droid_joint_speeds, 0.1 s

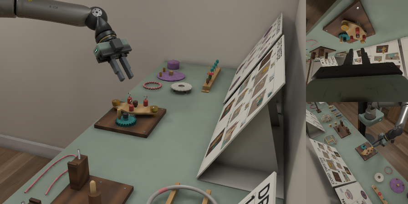R joints -19 64 -75 86 18 60 75, 503 -355 909, -35 -62 -70, 87 -49 0, 23. Torso joints 413. Camera -370 -765 1260, 85 31 -42, 34 -94 0

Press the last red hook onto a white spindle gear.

[-0.17, -0.26, -0.20, 0.11, -0.16, 0.12, -0.11, 0.79, -0.001]
